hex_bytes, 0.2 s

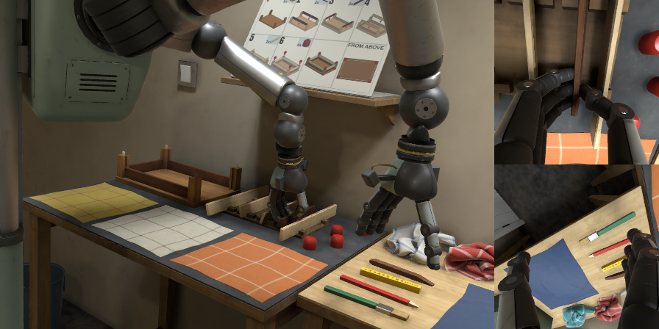R 291 313 824, 0 100 0, -47 0 88, 126, tips 0 -75 145, 23 74 147, 0 74 147, -23 74 147. L 151 441 1273, 12 98 16, 80 0 -60, 3, tips 0 10 144, 23 -11 146, 0 -10 146, -23 -9 146. Base. Camera 480, 2 24 97, 100 -9 0

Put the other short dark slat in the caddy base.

800800800800800800000800800800800800800800800800800800800800800800800800800FF3800800800800800800800800800800800800800800800
